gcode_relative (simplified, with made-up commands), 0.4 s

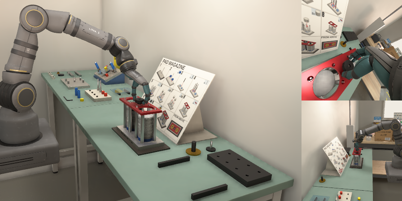R 483 -97 1011, 0 0 -100, 35 -94 0, 42, tips 13 12 105, 20 66 105, 5 66 105. Base. Camera 9 -1090 1340, 44 85 -29, 89 -46 3

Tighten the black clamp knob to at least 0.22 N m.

G91 G1 X-0.2 Y1.0 Z-0.5 A0.2 B0.1 C35.9 S42.0
